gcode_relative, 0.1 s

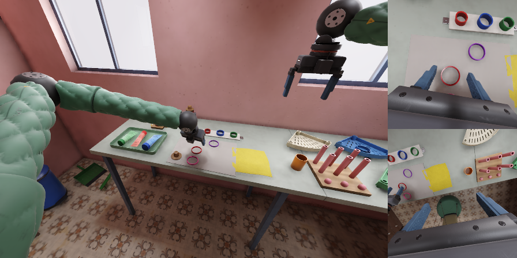R 711 -236 374, 0 0 -100, 0 -100 0, 110. L 739 158 67, 49 -8 -87, -17 -99 0, 72. Base. Camera 149 22 543, 81 21 -55, 25 -97 0

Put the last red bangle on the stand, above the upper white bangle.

T1 G91 G1 X-0.3 Y0.0 Z0.2
T2 G91 G1 X-0.7 Y-0.4 Z-11.0
